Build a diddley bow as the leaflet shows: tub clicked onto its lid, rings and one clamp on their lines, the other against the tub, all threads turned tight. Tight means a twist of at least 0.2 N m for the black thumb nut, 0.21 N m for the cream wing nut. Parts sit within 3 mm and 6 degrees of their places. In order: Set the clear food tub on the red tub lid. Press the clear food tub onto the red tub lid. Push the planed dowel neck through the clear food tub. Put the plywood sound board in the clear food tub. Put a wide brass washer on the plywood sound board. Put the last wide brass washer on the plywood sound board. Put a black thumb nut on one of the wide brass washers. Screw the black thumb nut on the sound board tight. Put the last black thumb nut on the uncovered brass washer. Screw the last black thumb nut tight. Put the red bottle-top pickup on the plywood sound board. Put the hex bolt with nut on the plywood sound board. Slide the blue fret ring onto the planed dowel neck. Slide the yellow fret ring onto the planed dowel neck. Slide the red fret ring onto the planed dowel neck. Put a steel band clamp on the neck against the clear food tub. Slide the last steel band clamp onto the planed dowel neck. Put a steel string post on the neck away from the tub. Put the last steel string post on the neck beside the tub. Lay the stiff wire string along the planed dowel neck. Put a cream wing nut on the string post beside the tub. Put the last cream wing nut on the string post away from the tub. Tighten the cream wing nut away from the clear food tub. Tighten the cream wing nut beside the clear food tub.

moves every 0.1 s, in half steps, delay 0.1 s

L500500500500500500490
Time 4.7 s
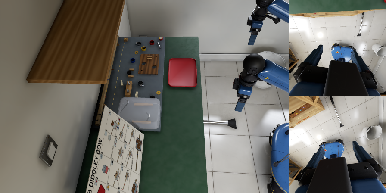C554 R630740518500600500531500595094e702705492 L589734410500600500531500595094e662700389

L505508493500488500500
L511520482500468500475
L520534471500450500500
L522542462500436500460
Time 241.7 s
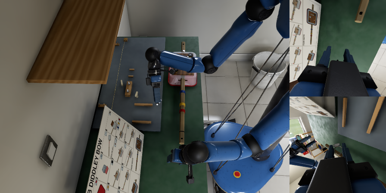C554 R500758425504571430503570571029e570748477 L513762354468592525594534495044e595751364

R540500419500558449500
R540498419498558448500
R540498419498558448500
R538498417500558449500
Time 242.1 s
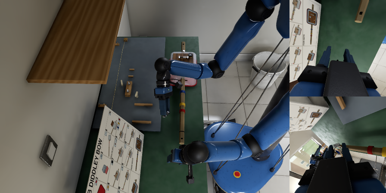C554 R509757407500570429558558557029e577750471 L513762354468592525594534495044e595751364

R538500419500558449500
R540498419498560450500
R540504419498558448500
R540514419498558448500
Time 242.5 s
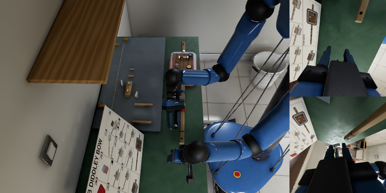C554 R517758388496571429594527522029e582751466 L513762354468592525594534495044e595751364

R535528428499554454500
R526546447499540466500
R517548467497526478500
R508528485498512490500
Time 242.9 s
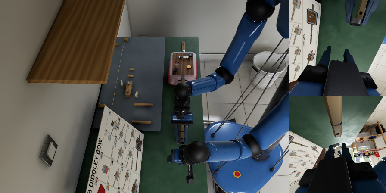C554 R523766376493571430600501491029e586752463 L513762354468592525594534495044e595751364

R502508498
hold
hold
R500516502
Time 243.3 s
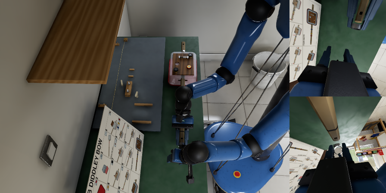C554 R523768375493571430600500490029e587752463 L513762354468592525594534495044e595751364

R501532506
R502536510
R502530510498502500500
R502518514
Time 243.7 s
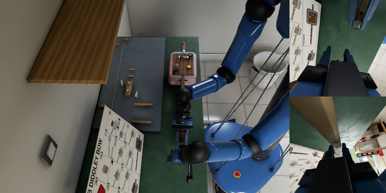C554 R524775377493571430599499490029e589753466 L513762354468592525594534495044e595751364

R503506520
R503500520
R502500516
R502500510
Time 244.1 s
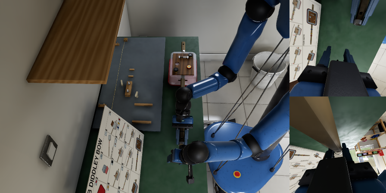C554 R524776380493571430599500489029e591754468 L513762354468592525594534495044e595751364

hold
hold
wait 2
R503500520
R504500540
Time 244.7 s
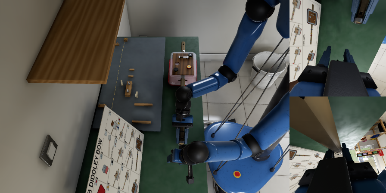C554 R524776382493571430599500489029e592754469 L513762354468592525594534495044e595751364

R505500548502500498500
R505500546
R502500528
hold
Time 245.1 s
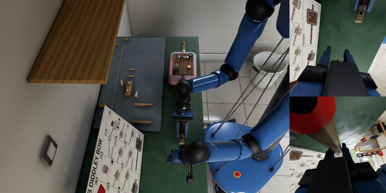C554 R525776391493571430599499489029e595756473 L513762354468592525594534495044e595751364

hold
hold
R501500508
R501500516498498502500
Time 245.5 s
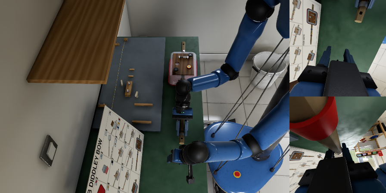C554 R525776392494571430599499489029e595756473 L513762354468592525594534495044e595751364

R501500518
R503500518500500500510
R502500512500500500508
hold
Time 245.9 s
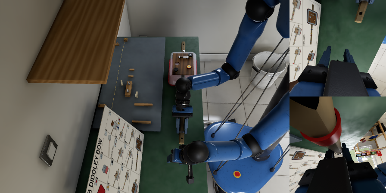C554 R526776396493571430599499490029e597756475 L513762354468592525594534495044e595751364

hold
R500494498
R500472500
R500448502
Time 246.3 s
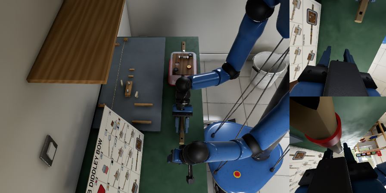C554 R526776396493571430600500490037e596756475 L513762354468592525594534495044e595751364

R490436514505494503500
R476436528511486508500
R452460556519470515500
R432488584528458522497
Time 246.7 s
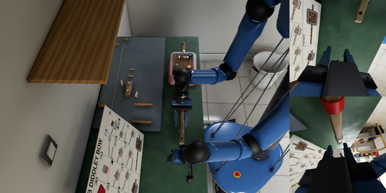C554 R522762400495574433600505498037e586753471 L513762354468591525594534495044e595751364

R422500597530454526500
R419502600533452527500
R418504598531454532500
R416504596530456536497
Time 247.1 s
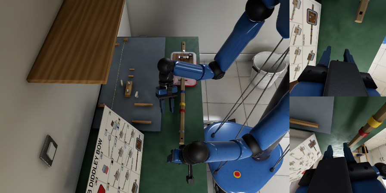C554 R507761419500586449593518531034e574749471 L513762354468592525594534495044e595751364

R416504598532456535500
R417502600534454533500
R417502600537452527500
R416502598540450520497
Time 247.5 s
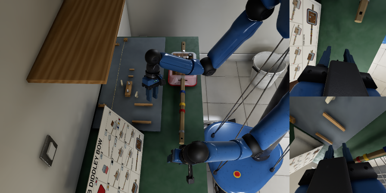C554 R486762443491595471566528570031e560741474 L513762354468592525594534495044e595751364

R414502599538450520500
R414502599534452523500
R414502597534452525500
R417506592533454527500
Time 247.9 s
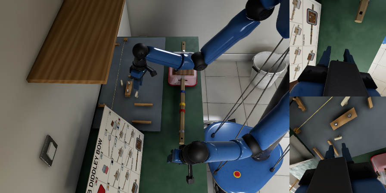C554 R470762462484598490536515592028e552736476 L513762354468592525594534495044e595751364

R436524571524464523500
R459538545516478514500
R479530522509490509500
hold
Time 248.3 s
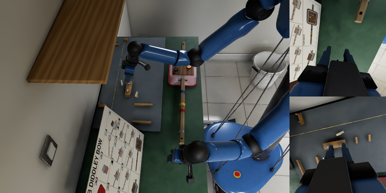C554 R456767478471596502509501600028e549733480 L513762354468592525594534495044e595751364

hold
hold
hold
hold
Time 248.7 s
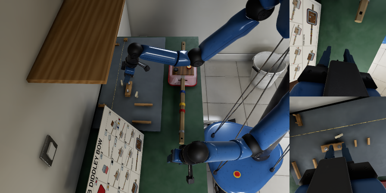C554 R455768479469595503508499600028e550734480 L513762354468592525594534495044e595751364

R498516502500498500495
R499532504
R501532504498500500500
R500524502
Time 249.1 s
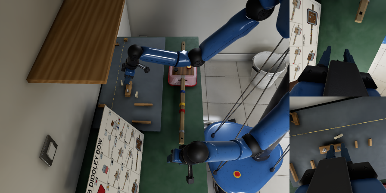C554 R455774479469595502507500600023e551735481 L513762354468592525594534495044e595751364

R500520500
R500518498
R500510498
hold
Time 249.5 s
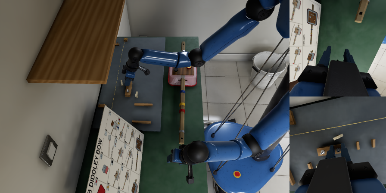C554 R455777479469595502507500600023e551735481 L513762354468592525594534495044e595751364

hold
R502498500500500500477
hold
hold
R500500500
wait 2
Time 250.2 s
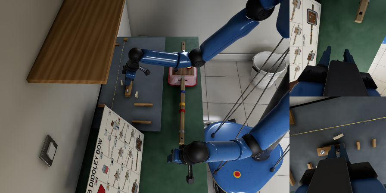C554 R455777479469595502507500600005e552735481 L513762354468592525594534495044e595751364

hold
hold
R500492500
R500476500
R500464500
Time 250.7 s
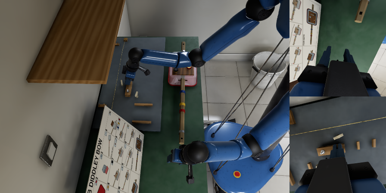C554 R455776479469595502507500600004e551735481 L513762354468592525594534495044e595751364

R500462500
R502472502
hold
R500498500
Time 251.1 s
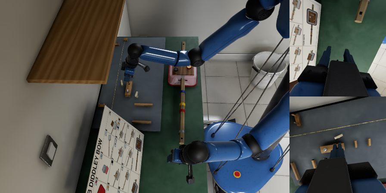C554 R455769479469595502507500600004e550734481 L513762354468592525594534495044e595751364

hold
hold
R507470491500496500500
R516442475500490500500
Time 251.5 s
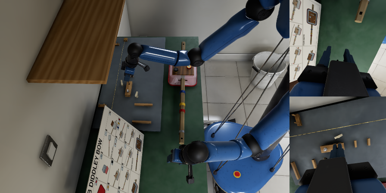C554 R455769479469595502507500600004e550734481 L513762354468592525594534495044e595751364

R536442446500476500500
R556460420500464500500
R568480404500458500500
R571494396500454498500
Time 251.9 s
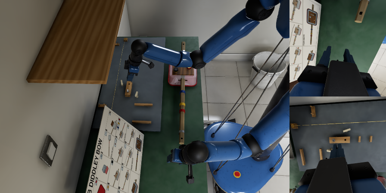C554 R464758466469595496486500599004e555738476 L513762354468592525594534495044e595751364

R572500393500452498500
R572500393500452500500
R574502393500452500500
R574502393500452498500
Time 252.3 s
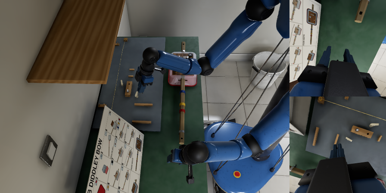C554 R480757442472595485452499588004e564743468 L513762354468592525594534495044e595751364

R575500395500454498500
R575500395500454500500
R575500395500452500500
R575500395500452498500
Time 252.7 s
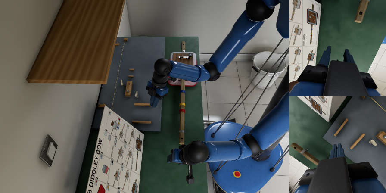C554 R496758419479595477424499565004e570745461 L513762354468592525594534495044e595751364

R575500395498454498500
R575500397498454500500
R575500397500454500500
R570504404500456500500
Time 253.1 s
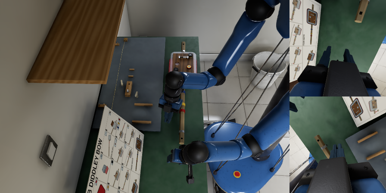C554 R513758396489595471406499534004e574744453 L513762354468592525594534495044e595751364

R555518425500464498500
R539532449500476498500
R518524475498488500500
hold
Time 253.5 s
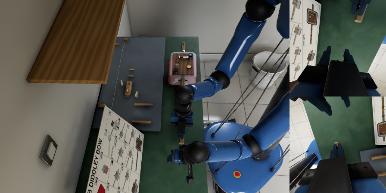C554 R524763381497595470401500511004e576743448 L513762354468592525594534495044e595751364

hold
hold
R502504510
R503510518
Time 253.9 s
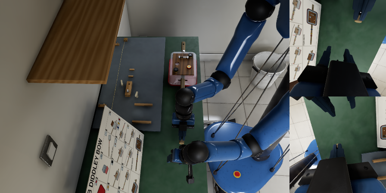C554 R524763381497595469401500511004e577744449 L513762354468592525594534495044e595751364

R502510514
R501508506
R500508502
R500510500
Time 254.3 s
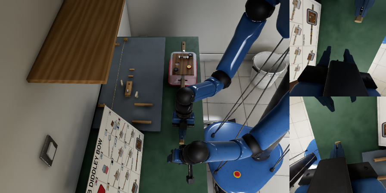C554 R524765383497595469401500511004e578745451 L513762354468592525594534495044e595751364

R500512500
R500512500
hold
hold
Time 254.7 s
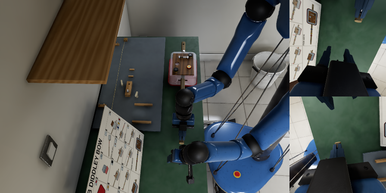C554 R524768383497595469401500511004e579746451 L513762354468592525594534495044e595751364

hold
R500504500
R500510502500500498516
R502508502
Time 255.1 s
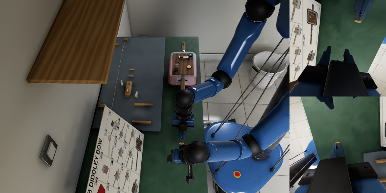C554 R524769383497595469401500511004e579746452 L513762354468592525594534495044e595751364

hold
R500500500
hold
hold
R500496500
